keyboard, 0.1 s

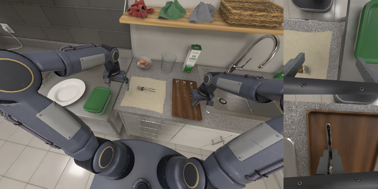R 343 574 346, 0 100 0, -100 0 5, 5. L -144 479 407, 0 100 0, -98 0 21, 110. Base. Head 11 54. Camera 636, 0 81 59, 100 0 0

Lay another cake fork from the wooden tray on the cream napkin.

R> a15 r2 w8 q4 x5
